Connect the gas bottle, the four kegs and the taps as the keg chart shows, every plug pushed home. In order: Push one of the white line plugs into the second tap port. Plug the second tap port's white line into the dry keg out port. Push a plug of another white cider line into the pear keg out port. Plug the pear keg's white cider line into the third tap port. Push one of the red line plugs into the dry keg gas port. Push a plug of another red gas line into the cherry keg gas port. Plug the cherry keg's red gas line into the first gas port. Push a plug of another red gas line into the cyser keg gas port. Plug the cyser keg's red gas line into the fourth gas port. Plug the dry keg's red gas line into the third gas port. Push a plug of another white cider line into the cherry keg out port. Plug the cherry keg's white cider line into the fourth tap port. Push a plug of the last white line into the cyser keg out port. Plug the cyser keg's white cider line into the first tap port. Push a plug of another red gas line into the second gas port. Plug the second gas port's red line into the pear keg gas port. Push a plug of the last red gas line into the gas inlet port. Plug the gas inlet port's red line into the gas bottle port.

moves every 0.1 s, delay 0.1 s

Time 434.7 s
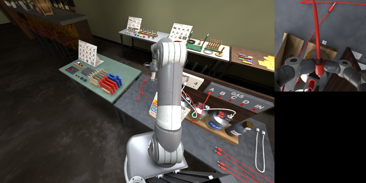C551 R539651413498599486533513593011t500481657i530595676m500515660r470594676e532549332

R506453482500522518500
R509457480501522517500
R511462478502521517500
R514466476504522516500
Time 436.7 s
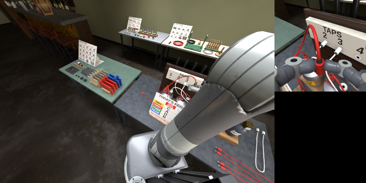C551 R606626360485539591598517509011t500481657i530594676m500515660r470594676e551526281

R535527493506508497500
R527524495505507498500
R522522497504505498500
R518520498503504498500
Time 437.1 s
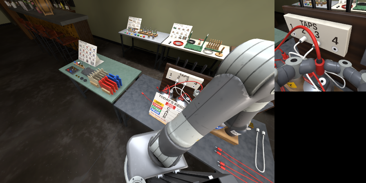C551 R618635358494533594599513501011t500481657i530594676m500515660r470594676e563532289

R517519498502504498500
R515518498502503499500
R514518499501503499500
R514518499501503499500
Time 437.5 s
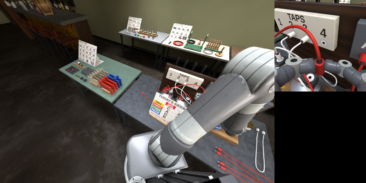C551 R626644357499530595599511497011t500481657i530594676m500515660r470594676e574538295

R513518499501502499500t500512494m500478486
R512517499
R511516500501501500500t500513493m500476485
R510515500t500512494i500500501m500478486r500499501
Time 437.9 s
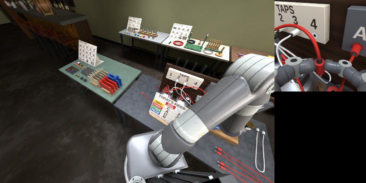C551 R632651357502529596599510495011t500481657i530594676m500515660r470594676e582544298

R508513500t500513494
R505507500m500478487
Rt500512494m500480489
Rm500479488
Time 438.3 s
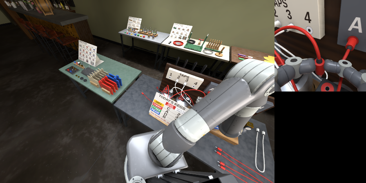C551 R634656357502528596599510495011t500481657i530594677m500515660r470594677e587549300

Rt500514493m500477486
Rm500476485r500501499
hold
Rt500514492i500500499
R503501497
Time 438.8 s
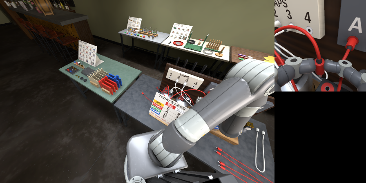C551 R634656357503528596599510494011t500481657i530594677m500515660r470594676e587549300

R507502495
R508502494
R507501495t500514493m500477486
R505501497t500512494i500500501m500479488r500499501
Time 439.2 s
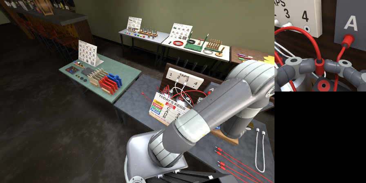C551 R637656354503528596599510494011t500481657i530594676m500515660r470594676e589550299

R503501498t500511495m500481490
Rt500507497i500498501m500487493r500498501
Ri500498500m500488494
Ri500499500r500499500
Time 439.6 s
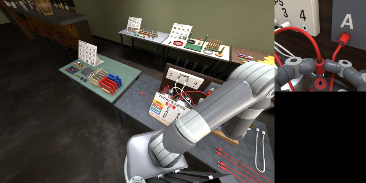C551 R638657354503528596599510494012t500481657i530594677m500515661r470594677e590551299

Ri500502499r500501499
hold
hold
Rr500501500
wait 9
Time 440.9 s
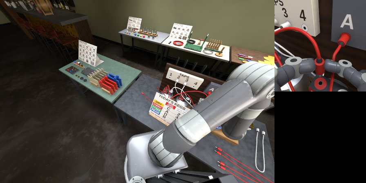C551 R638657354503528596599510494012t500480658i530594676m500515661r470594676e590551299

hold
hold
hold
hold
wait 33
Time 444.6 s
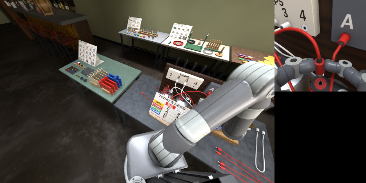C551 R638657354503528596599510494012t500480658i530594676m500515661r470594676e590551299

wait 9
R500506499
R500511499499500500500
R500513500m500486492
R499513500t500509496m500484491
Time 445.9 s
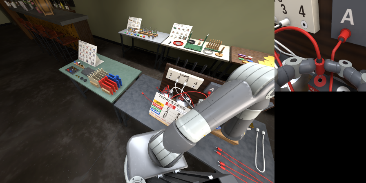C551 R638660353503529596599510494012t500480658i530594676m500515661r470594676e591552300

R499511500t500511495m500482490
R499507500500500500500t500512494m500480488
R499506500t500514493m500478486
R500506500t500515492m500475484
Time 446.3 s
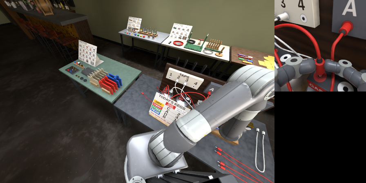C551 R638664353503529596599509494011t500481657i530594676m500515661r470594676e594555301

R501506501
R500506500
R500506499
R500506499
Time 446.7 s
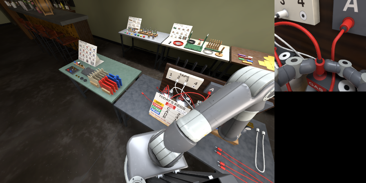C551 R638666354503529596599509494011t500481657i530594676m500515661r470594676e595557301

R500506500
hold
hold
R500502499
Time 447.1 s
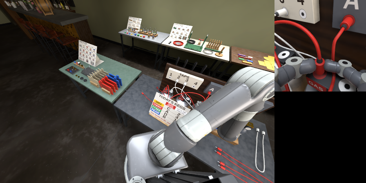C551 R638667354503529596599509494011t500481657i530594676m500515661r470594676e596558301

hold
hold
hold
hold
